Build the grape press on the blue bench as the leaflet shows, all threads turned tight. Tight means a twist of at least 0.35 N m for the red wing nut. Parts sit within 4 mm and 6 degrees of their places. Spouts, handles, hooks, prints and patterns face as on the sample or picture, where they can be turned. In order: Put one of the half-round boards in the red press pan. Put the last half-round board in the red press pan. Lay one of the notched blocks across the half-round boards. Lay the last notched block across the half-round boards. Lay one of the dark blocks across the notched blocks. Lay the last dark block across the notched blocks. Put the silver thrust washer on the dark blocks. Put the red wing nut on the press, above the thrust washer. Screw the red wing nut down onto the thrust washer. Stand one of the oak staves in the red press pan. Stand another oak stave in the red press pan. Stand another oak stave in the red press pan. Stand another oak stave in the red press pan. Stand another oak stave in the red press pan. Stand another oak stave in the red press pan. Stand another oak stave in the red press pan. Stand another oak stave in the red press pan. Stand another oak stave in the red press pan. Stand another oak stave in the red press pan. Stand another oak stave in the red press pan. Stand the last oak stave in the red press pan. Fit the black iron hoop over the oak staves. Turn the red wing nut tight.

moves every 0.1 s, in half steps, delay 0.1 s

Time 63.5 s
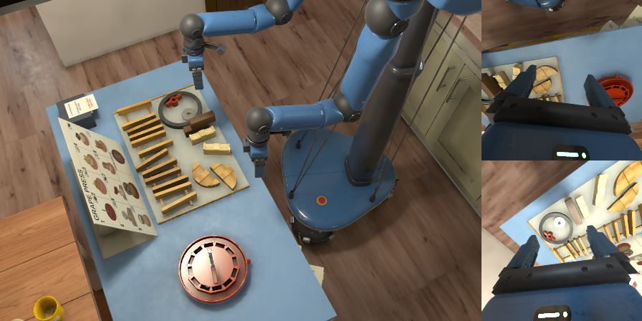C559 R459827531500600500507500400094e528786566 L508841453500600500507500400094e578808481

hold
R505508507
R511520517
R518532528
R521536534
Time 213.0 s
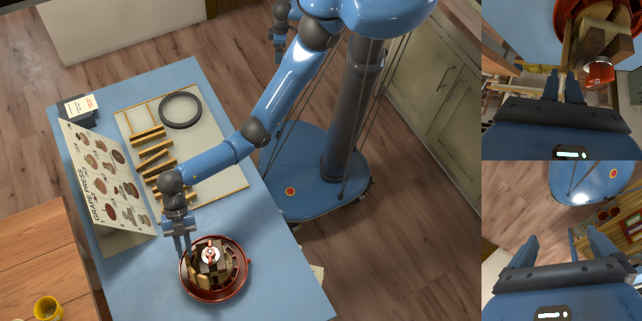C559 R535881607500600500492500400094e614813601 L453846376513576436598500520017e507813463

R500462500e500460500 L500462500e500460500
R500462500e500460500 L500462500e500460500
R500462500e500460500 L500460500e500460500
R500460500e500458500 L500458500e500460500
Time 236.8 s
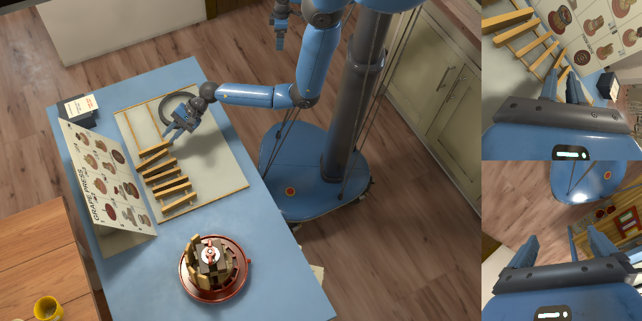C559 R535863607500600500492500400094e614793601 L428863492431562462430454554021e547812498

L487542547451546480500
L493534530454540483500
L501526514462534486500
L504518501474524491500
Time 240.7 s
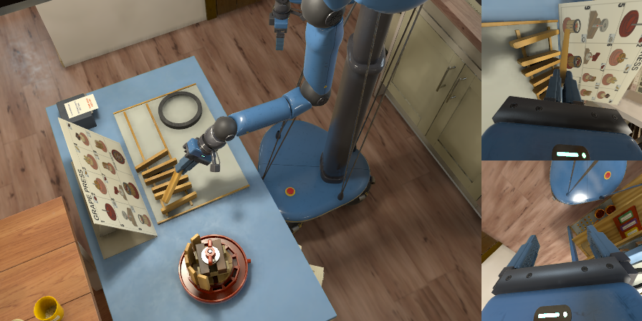C559 R535863607500600500492500400094e614793601 L444854451432570477432428486010e556812500

L537476400555448507500
L535478402555446507500
L536480405555444507500
L537482406555442507500
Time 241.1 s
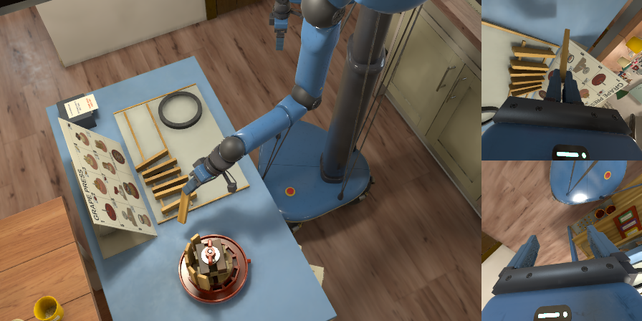C559 R535863607500600500492500400094e614793601 L451849429436575481452443434010e548812496

L537482409554442504500
L535484417551444504500
L532488430547446503500
L528492448541452501500
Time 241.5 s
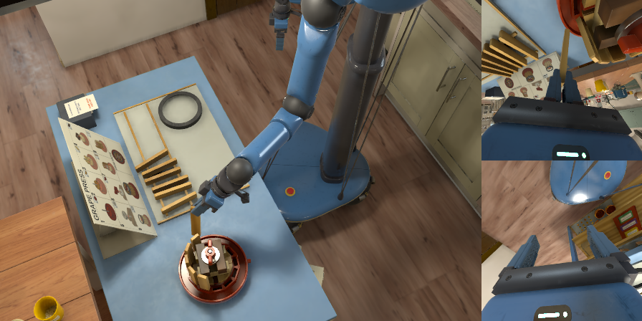C559 R535863607500600500492500400094e614793601 L459846410440579486490475404010e540810485

L524494462531460500500
L519498477523470501500
L516500487516480500500
L509500495508490499500
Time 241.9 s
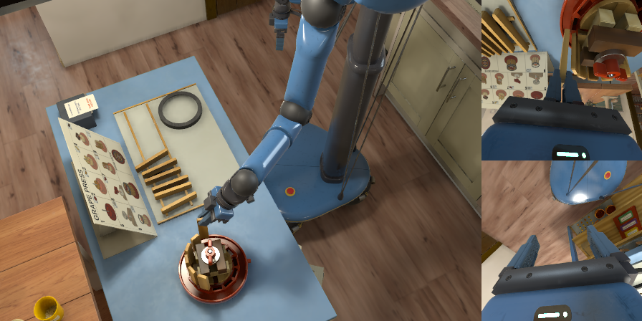C559 R535863607500600500492500400094e614793601 L464845403444582488517498402010e538809478

L506500500
hold
hold
hold
L501504496
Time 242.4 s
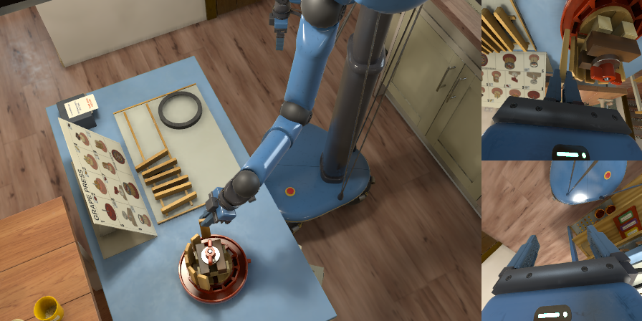C559 R535863607500600500492500400094e614793601 L465845402444582488520500402010e538809477

L503510490
L504512483
L506516477
L505520481
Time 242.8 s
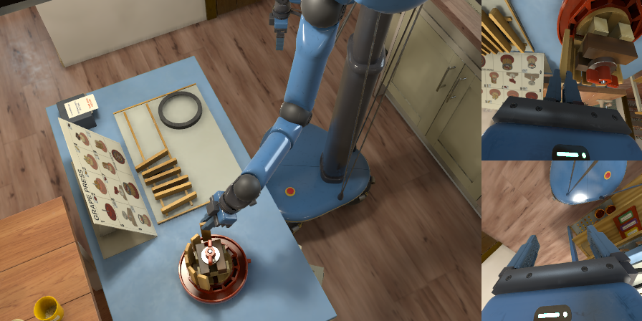C559 R535863607500600500492500400094e614793601 L466847400444582489520500402010e538808476

L503526490
L501530496
L500530500
L499522502
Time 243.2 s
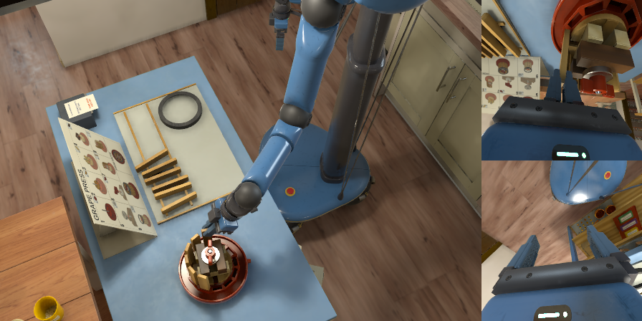C559 R535863607500600500492500400094e614793601 L467853397444582489520500402010e537808474

L499514502
L500506500
hold
L500500500
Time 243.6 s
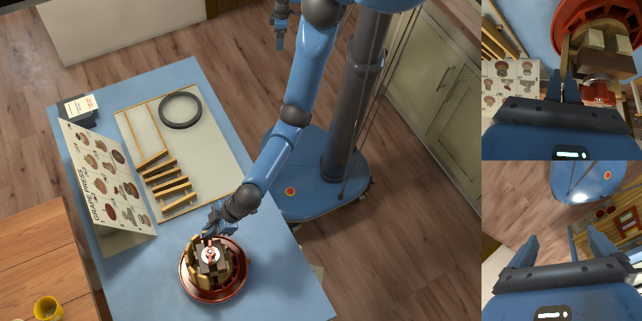C559 R535863607500600500492500400094e614793601 L467856397444582488520500402010e537808475

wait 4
L498498499
hold
hold
hold
L499500502500500500510
L499500502500500500507
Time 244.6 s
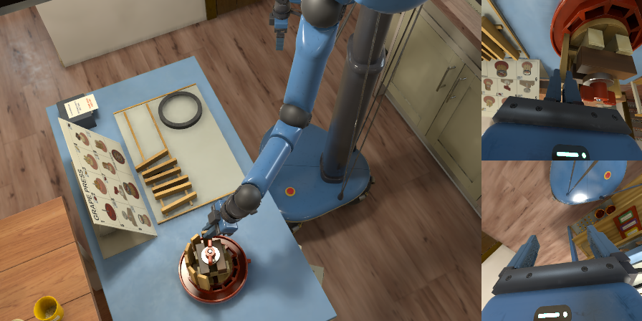C559 R535863607500600500492500400094e614793601 L467856397445583489520500402010e537808474

hold
hold
hold
hold
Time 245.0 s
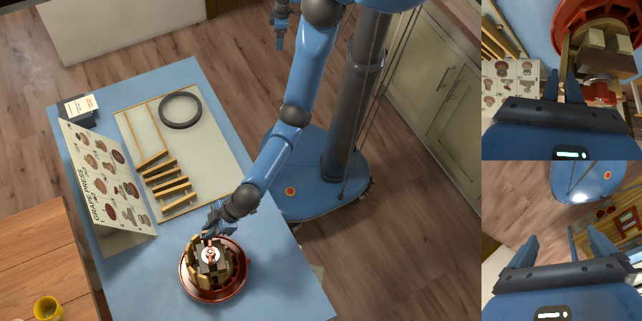C559 R535863607500600500492500400094e614793601 L466856398445583489520500402017e537808474

L500494500
L500484500
L500462500
L500430500
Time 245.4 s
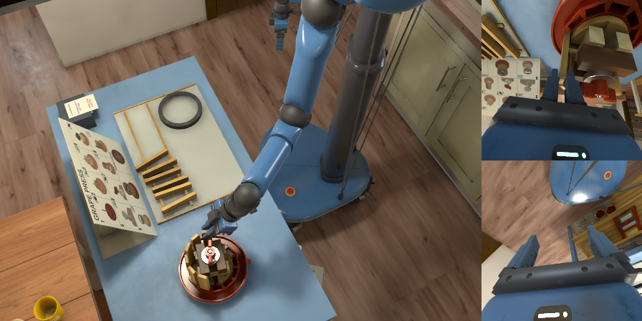C559 R535863607500600500492500400094e614793601 L466854398445583489520500402017e537808474

L498400506497502500504
L493378512492510501500
L483378530480522499500
L472394552466538497500
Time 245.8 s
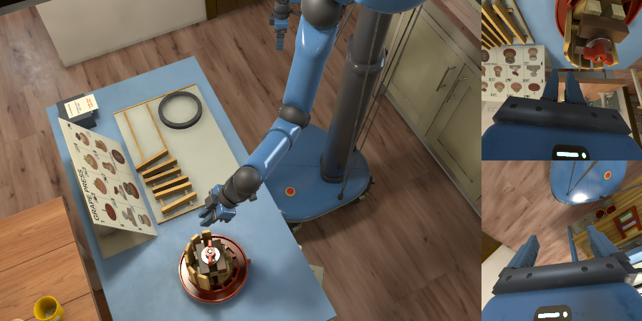C559 R535863607500600500492500400094e614793601 L465831399444582487515495401017e536807473

L462428573453552494500
L455464588445558493500
L453498596444558492500
L452520598444558489500
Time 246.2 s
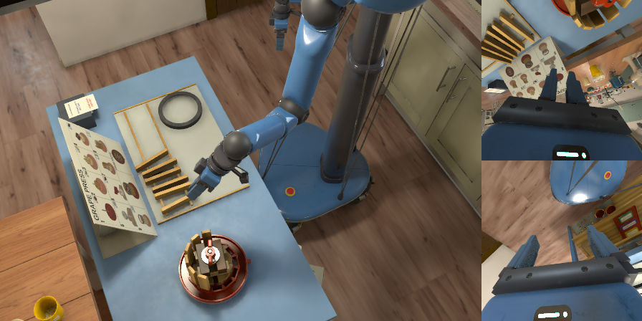C559 R535863607500600500492500400094e614793601 L457818416441578480477460411021e536809480

L452536598444556489500
L453546594445552488500
L454556592446550486500
L454562592446548486500
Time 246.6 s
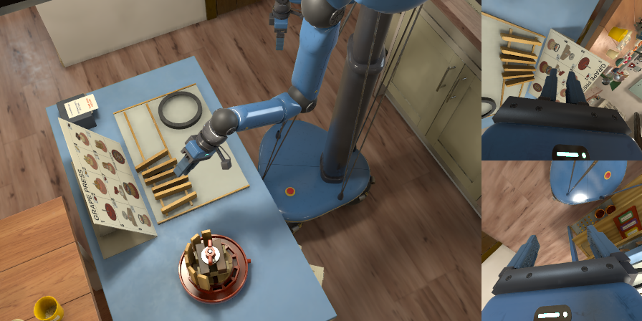C559 R535863607500600500492500400094e614793601 L447826437439574472443434452021e544812493

L454564592448548485500
L455566590447546482500
L457570589446544481500
L458574587446544481500
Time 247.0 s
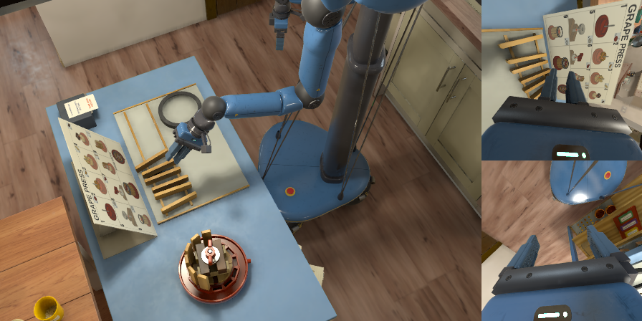C559 R535863607500600500492500400094e614793601 L437841457437569464425434504021e550812498

L458574585446544481500
L459574583446544478500
L463572576445542475500
L466568568445538475500
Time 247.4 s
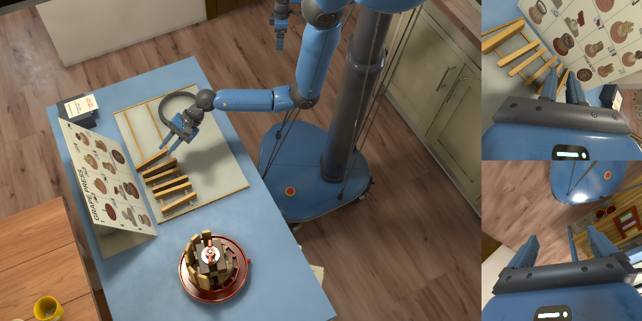C559 R535863607500600500492500400094e614793601 L428857476435563458426459553021e547812498

L474560556453534479500
L481546541463528482500
L487532525473520485500
L493522515482512490500
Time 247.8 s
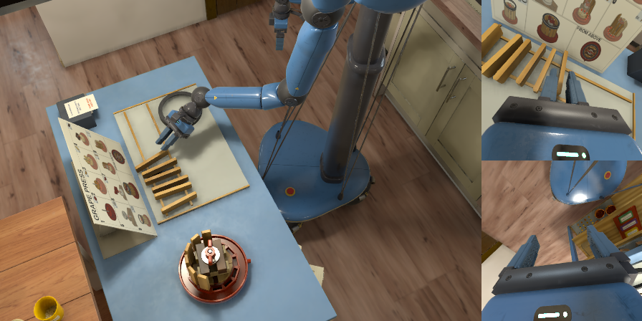C559 R535863607500600500492500400094e614793601 L422869487433558453438492578021e537811500

L496516507490506494500
L500510503
L500504500
hold
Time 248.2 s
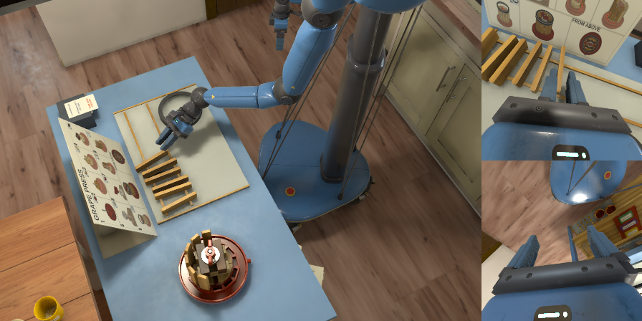C559 R535863607500600500492500400094e614793601 L422872488434557452441500581021e534810501

hold
hold
L500508500
L500518500
L500530500
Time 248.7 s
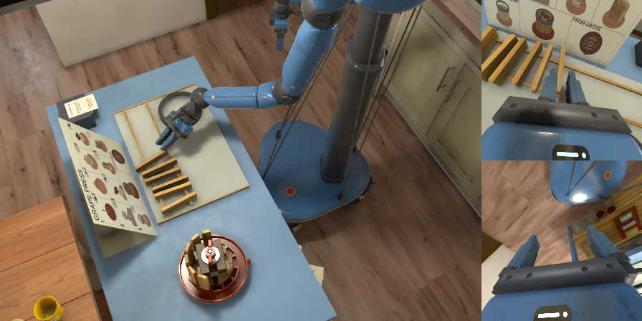C559 R535863607500600500492500400094e614793601 L422873488434557452441500581021e533810501

L500538500
L501536498
L500528500502500501479
L502520501
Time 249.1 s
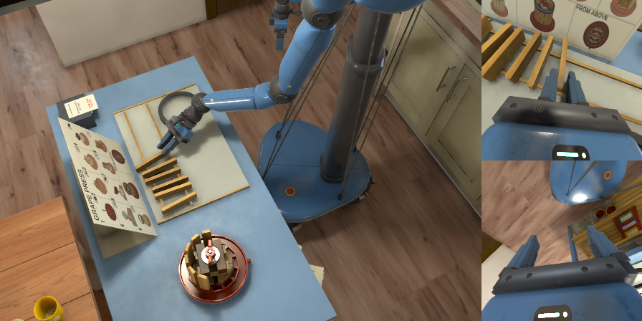C559 R535863607500600500492500400094e614793601 L422880488434557452441500581021e530809502

L502512501
L500506500
hold
hold
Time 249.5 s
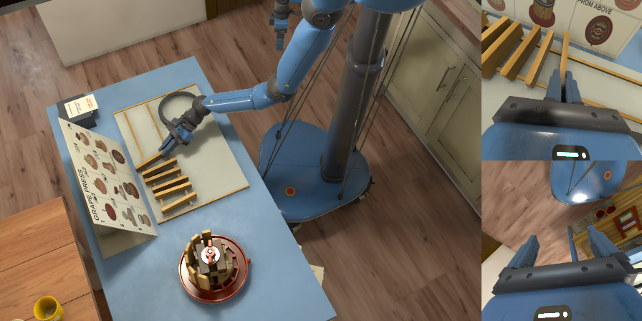C559 R535863607500600500492500400094e614793601 L422883488433557452441499581010e528809502

hold
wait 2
L501496498
L501482498
L500452497
